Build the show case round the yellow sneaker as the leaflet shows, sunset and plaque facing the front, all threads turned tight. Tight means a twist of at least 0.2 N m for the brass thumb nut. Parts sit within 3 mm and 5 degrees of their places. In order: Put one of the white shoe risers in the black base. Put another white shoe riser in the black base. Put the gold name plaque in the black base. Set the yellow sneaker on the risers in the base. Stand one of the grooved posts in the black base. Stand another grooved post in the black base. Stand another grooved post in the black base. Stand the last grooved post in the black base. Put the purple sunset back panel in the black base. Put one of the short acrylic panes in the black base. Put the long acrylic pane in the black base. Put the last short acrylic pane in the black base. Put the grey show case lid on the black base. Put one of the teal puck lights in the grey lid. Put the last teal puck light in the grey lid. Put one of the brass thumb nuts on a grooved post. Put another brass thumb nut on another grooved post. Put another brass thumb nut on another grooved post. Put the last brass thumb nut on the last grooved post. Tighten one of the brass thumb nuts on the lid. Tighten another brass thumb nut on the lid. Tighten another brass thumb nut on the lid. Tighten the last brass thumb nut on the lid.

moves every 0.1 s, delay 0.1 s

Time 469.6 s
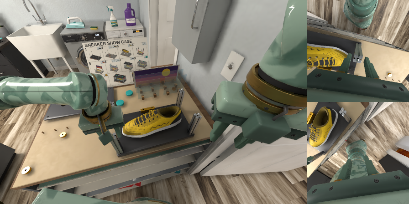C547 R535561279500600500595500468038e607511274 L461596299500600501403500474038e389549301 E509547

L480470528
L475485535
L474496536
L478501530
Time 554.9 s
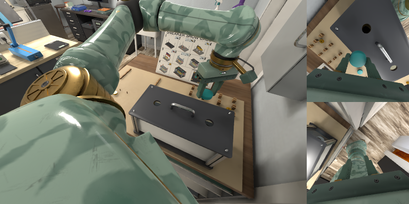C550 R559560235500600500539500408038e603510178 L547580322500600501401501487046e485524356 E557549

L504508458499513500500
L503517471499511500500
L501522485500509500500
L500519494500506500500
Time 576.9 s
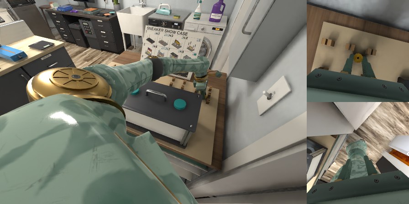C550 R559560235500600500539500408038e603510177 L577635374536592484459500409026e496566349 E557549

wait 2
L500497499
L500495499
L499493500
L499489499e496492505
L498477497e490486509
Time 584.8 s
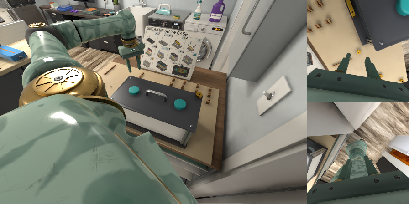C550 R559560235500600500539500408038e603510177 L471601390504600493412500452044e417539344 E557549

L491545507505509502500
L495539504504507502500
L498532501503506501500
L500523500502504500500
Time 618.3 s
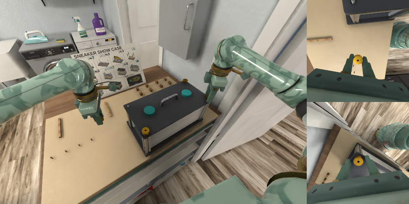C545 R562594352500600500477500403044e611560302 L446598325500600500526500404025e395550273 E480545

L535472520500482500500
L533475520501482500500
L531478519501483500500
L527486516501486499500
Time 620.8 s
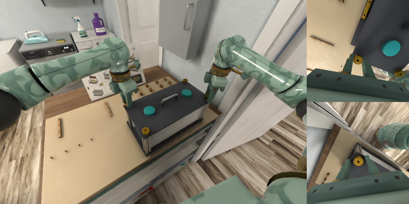C545 R562594352500600500477500403044e611560302 L470592339500600500567500426025e422541285 E480545

L500504500
L500503500
L500503499
L500503499
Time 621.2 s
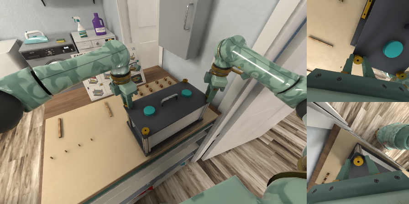C545 R562594352500600500477500403044e610560302 L470594339500600500567500426025e422542285 E480545

L500502500
hold
hold
R500500499500500500496
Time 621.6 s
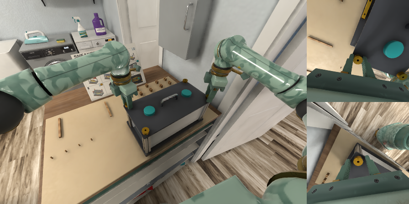C545 R562594352500600500477500403044e610560302 L470595339500600500567500426025e422542286 E480545

R500500499500502500460 L500501499500502500500
R500500499500511500460 L500501500500511500500
R500500500500523500490 L500501500500522500500
R500500500500536500490 L500501500500536500500
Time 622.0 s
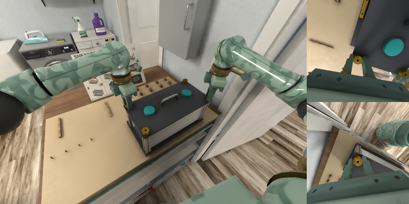C545 R562594352500600500466500406026e611559302 L470595339500600500558500419025e422542286 E480545

R500500500500547500490 L500501500500546500500
R500500499500551500500 L500501500500550500500
R500501499500552500500 L500501501500552500500
R500501499500553500500 L500501501500552500500
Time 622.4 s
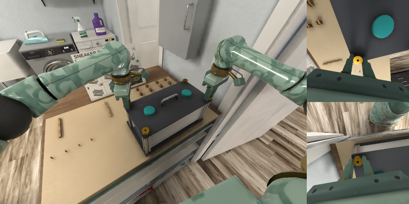C545 R562594352500600500413500450026e612556302 L470594339500600500494500400025e422547286 E480545

R500501499500552500500 L500501501501552500500
R500501499499552500500 L500502501500552499500
R500501499499552501500 L501502501500552500500
R499501499500552501500 L501502501501551500500e507516499
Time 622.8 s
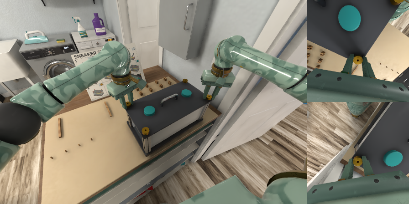C545 R562594352500600500404500526026e613552302 L470595340500600499426500433025e424552286 E480545

R499501499500552500500 L501502501500552499500
R499501499499552500500 L501502501500552499500
R499501499499552501500 L502502501501552499500
R499501499500553501500 L502502500501552499500
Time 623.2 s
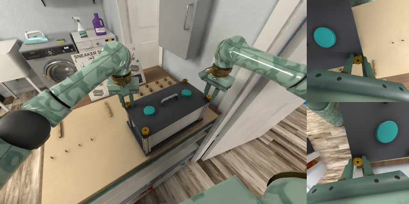C545 R562595352500600500451500587026e613550302 L470595340500600500400500504025e427557285 E480545

R499501499499552500500 L502502500500552500500
R499501499499552500500 L502502500500552500500e505506499
R499501500500553500500 L502502499500551499500e500501500
R499501500500553500500 L502501499500546499500
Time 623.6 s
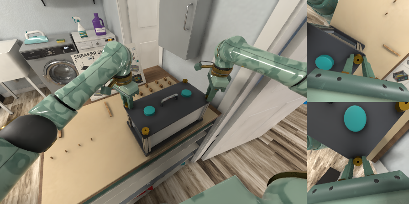C545 R562595352500600500527500596026e614548302 L471595340499600500431499572024e429561285 E480545

R499501500500552501500 L502501499500538499500
R499501500500552501500 L501501499500522499500
R499501500500552500500
R499501500500553500500
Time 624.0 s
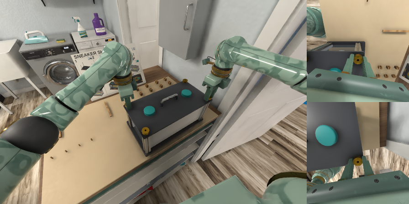C545 R562595352500600500592499539026e614546301 L471595340500600500469499595024e429562284 E480545

R499501500500552501500
R500501500500552501500
R500501500500553500500
R500501500500553500500
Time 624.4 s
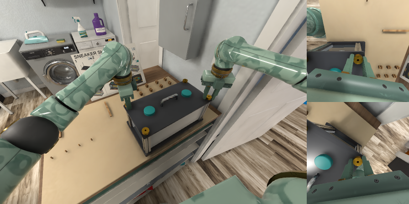C545 R562595352500600500596500472026e614546301 L471595340500600500469500595024e429562284 E480545

R500501500500551500500
R500501500500545500500
R500501500500537500500
R500501500500522500500
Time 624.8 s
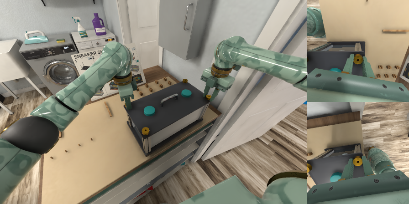C545 R562595352501600500548500412026e614544302 L471595340500600500469500595024e429562284 E480545

hold
hold
hold
R500500500500500500500 L500500500500500500500
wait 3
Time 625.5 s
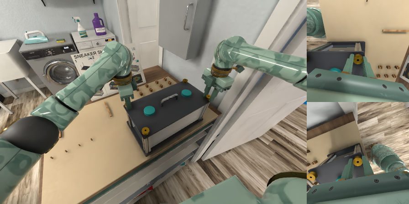C545 R562595352501600500542500409026e614544302 L471595340500600500469500595024e429562284 E480545

R500500500500489500514 L501500500500490500516
R500501500500476500500 L501501500500477500500
R500501499500463500500 L500501500500464500500
R500500499500454500500 L500500500500454500500
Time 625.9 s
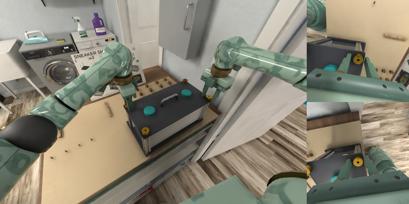C545 R562595352500600500562500422040e614545301 L471595340499600500447500585040e429561284 E480545

R500499499500450500500 L500499499500450500500
R500499500500449500500 L499499499500450499500
R500500500500449500500 L499499500500449500500
R500500500500449500500 L499499500500449500500
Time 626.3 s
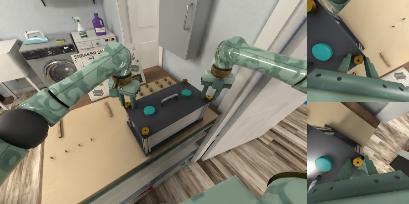C545 R562595352500600500600500495040e614546301 L471595340500600500401500517040e425555285 E480545

R500500499500448500500 L500499500500449500500
R500499499500449500500 L500499499500449500500
R500499499500449500500 L499499499500448500500
R500500500500448500500 L499499499500448500500
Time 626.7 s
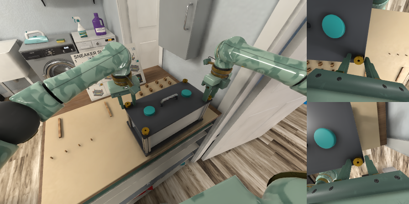C545 R562595352500600500581500559040e614547301 L471595340500600500413500451040e424551285 E480545

R500500500500448500500 L500499499500449500500
R500499499501449500500 L500499499500449500500
R500499499501449500500 L500499500500449500500
R500500499500449500500 L500499499500449500500
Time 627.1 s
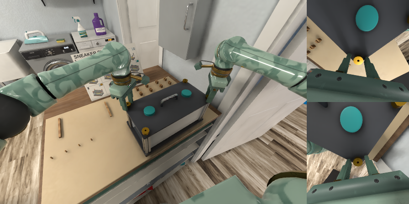C545 R562595352500600500517500599040e614549301 L470595339500600500472500404040e422545285 E480545

R500500500500449500500 L500499499500449500500
R500499500500449500500 L500499499500449500500
R500499499500449500500 L500499499500449500500
R500499499501449500500 L500499500500449499500
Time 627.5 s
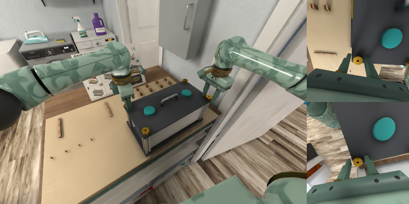C545 R562595352500600499443500582040e613551301 L470595339499600500547500412040e422540286 E480545

R500500500501449500500 L501499500500449499500
R500500500500449500500 L501500499500449500500
R500499500500449500500 L500499499500449500500
R500499499500449500500 L500499500500449500500
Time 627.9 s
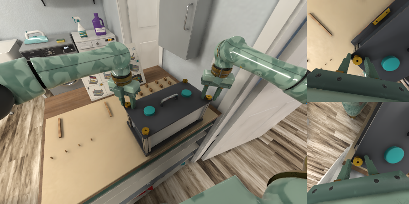C545 R562595352500600499402500519040e613553302 L471595339500600500595500470040e422535285 E480545

R500500499501448500500 L500499500500449500500
R500500500501449500500 L501499499500449499500
R500500500500449500500 L500499499500449499500
R500499499500450500500 L500499500500450500500
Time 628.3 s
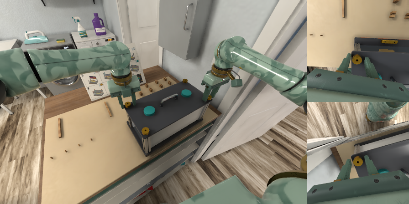C545 R562595352500600500417500445040e612556302 L471595339500600500589500545040e424529285 E480545

R500499499500455500500 L500499500500455500500
R500500500500465500460 L500499500500466499460
R500500500500490500500 L500500499500491500500
R500499499500516500500 L500500500500516500500
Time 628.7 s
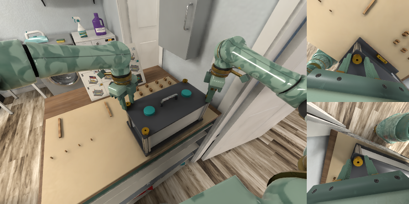C545 R562595352500600500459500409026e611559302 L470595339500600500552500585024e426524285 E480545

R500499500500536500500 L502500500500537500500
R500499500500548500500 L502500500500549500500
R500499500500553500500 L501500500500554499500
R500499500500554500500 L502500500500555499500
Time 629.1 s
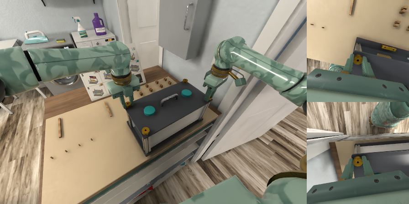C545 R562595352500600500412500453026e612555302 L470595339500600500593500537024e424530285 E480545

R500499499500553500500 L502500500500555500500e498512501
R500499499500553500500 L502500500500555500500
R500499499500553500500 L501500500500555499500
R500499499500553500500 L501500500500555499500
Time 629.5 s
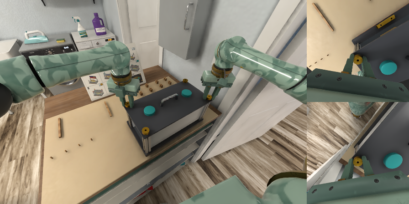C545 R562595352500600500402500521026e613553301 L470595339499600500594500467024e423533285 E480545

R500499499500553500500 L501500500500555500500
R500500499500554500500 L501500500500555500500
R500500499499553500500 L501500500500555499500
R500500499499553501500 L501500500500555499500
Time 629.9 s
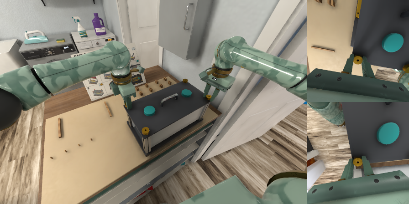C545 R562595352500600500447500585026e614550301 L470595339499600500541500409024e422540286 E480545

R500500499500553500500 L501500500500555500500
R500500499500554500500 L501500500500555500500
R500500499500554500500 L501500500500555499500
R500500499500553500500 L501501500500555499500
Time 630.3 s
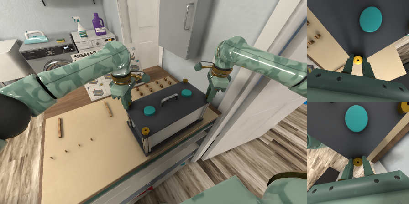C545 R562595352500600500525500597026e614549301 L470595339500600500463500407024e422546286 E480545

R500500499500553500500 L501501500500555500500
R500500500500553500500 L501501500500555500500
R500500500500553500500 L501501500500555500500
R500500499500554500500 L501501500500555499500
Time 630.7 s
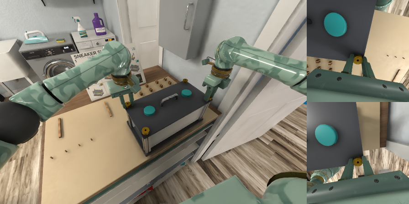C545 R562595352500600500587499550026e614547301 L470595340500600500407500463024e424551285 E480545

R500500499500554501500 L501501499500555499500
R500500499500553501500 L501501499500555499500
R500500499499553500500 L501501499500555499500
R500500499499554500500 L501501499500555499500
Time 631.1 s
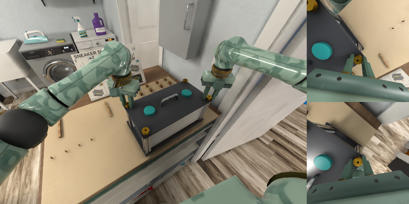C545 R562595352500600500596500472026e614546301 L470594339500600500409500542024e426556285 E480545

R500500499500553500500 L501501499500555499500
R500500499500552500500 L501501499500554499500
R500500499500547500500 L501501499500548499500
R500500499500538500500 L501501499499540499500
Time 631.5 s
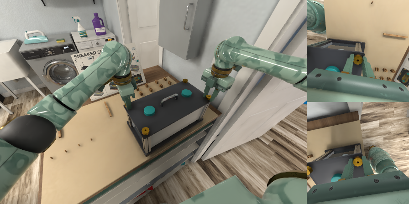C545 R562595352500600500548500412026e614545301 L470594339500600500466499594024e428561284 E480545

R500500499500522500500 L501501499499524500500
hold
R500500499500501500500
hold
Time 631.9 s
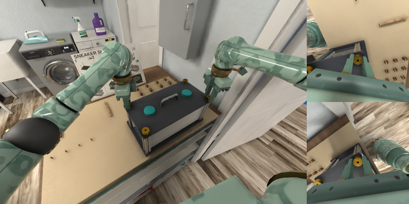C545 R562595352500600500522500402026e614544301 L470594340499600500493500600024e430563284 E480545

L500499499500500500500
hold
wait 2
R500500499500489500514 L501500499500491500516
R500500499500476500500 L501501499500478500500
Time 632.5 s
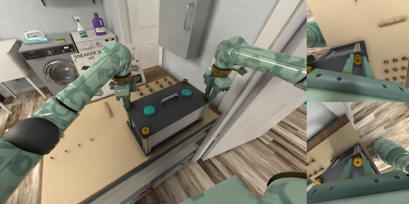C545 R562595352500600500528500404037e614544301 L471595339500600500487500599040e430562284 E480545

R500499500500463500500 L500501500500464500500
R500499500500454500500 L500500500500454500500
R500499500500450500500 L500499500500450500500
R500500499500449500500 L500499500500449500500
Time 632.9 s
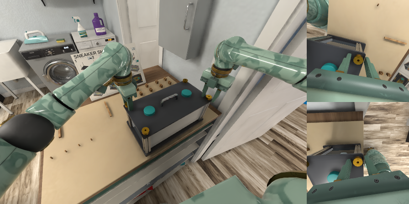C545 R562595352500600500574500433040e614545301 L471595339500600500438500579040e428559284 E480545

R500500499501449500500 L499499499500449500500
R500500500500449500500 L499499499500449500500
R500499500500449500500 L500499500500449500500
R500499500500449500500 L500499500500449500500
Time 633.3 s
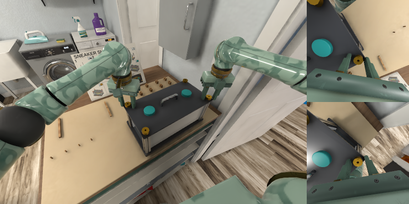C545 R562595352500600500600500503040e614546301 L471595339500600500401500513040e425554285 E480545

R500499499500448500500 L500499500500448500500
R500499499500449500500 L500499499500449500500
R500500500500449500500 L500500499500449500500
R500500500500448500500 L500499500500449500500
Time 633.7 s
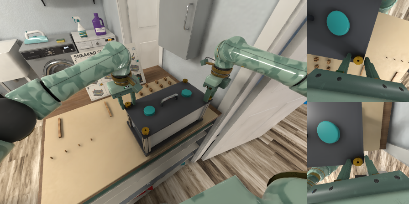C545 R562595352500600500562500579040e614548301 L471595339500600500426500432040e423548286 E480545

R500500499500449500500 L500499500500449500500
R500499499501449500500 L500499499500449500500
R500499500501449500500 L500499499500449500500
R500500500500449500500 L500499499500449500500
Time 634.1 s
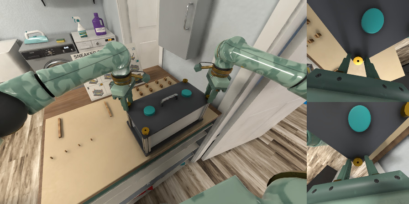C545 R562595352500600500499500600040e614550301 L471595339500600500485500401040e422544286 E480545

R500500499500449500500 L500499500500449500500
R500499499500449500500 L499500500500449500500
R500499499500448500500 L500500499500449500500
R500499500500449500500 L500499499500449500500
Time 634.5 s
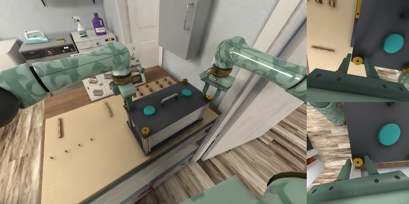C545 R562595352500600500423500563040e613552301 L471595339500600500566501425040e422537285 E480545

R500500500500449500500 L500499500500449499500
R500500500501449500500 L500499500500449499500
R500499499501449500500 L500499499499449500500
R500499499500449500500 L500499499499449500500
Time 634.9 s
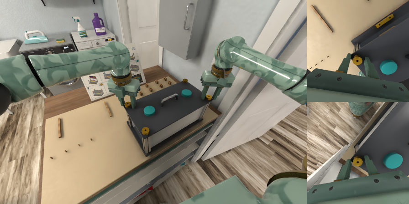C545 R562595352500600500400500501040e613554302 L471595339500600500599500483040e423533285 E480545

R500500500500449500500 L500499500500449500500
R500500500500450500500 L500499500500450500500
R500499499500455500500 L500499499500455500500
R500499499500465500460 L500499499500465500460
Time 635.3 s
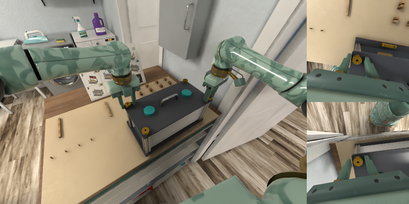C545 R562595352500600500426500432040e612557302 L471595339500600500583500555040e425527285 E480545

R500500499500490500500 L500499500500490500500
R500500500500515500500 L500500500500515500500
R500500500500535500500 L502500500500535499500
R500500500500546500500 L502500500500547499500
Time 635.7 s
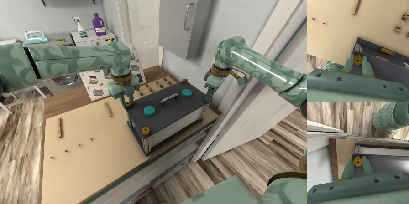C545 R562595352500600500428500430026e612557302 L470595339499600500581501558024e425526285 E480545

R500500500500550500500 L502500500500552499500
R500500500500552500500 L502500500500553499500
R500500500500552500500 L501500500500553499500e496512500
R500500500500551500500 L501500500500553499500
